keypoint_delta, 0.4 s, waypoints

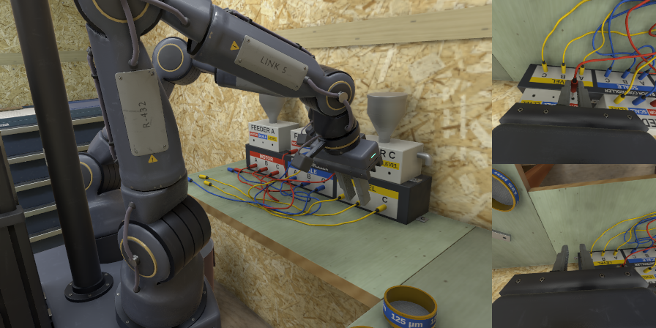R 193 261 613, 33 90 27, -61 -1 79, 22. L 219 276 826, 34 91 26, -61 0 79, 12. Base. Camera 1180, -1 30 96, 100 5 0

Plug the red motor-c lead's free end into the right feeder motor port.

R500500500500500500500500500 L505499506506500489492500508
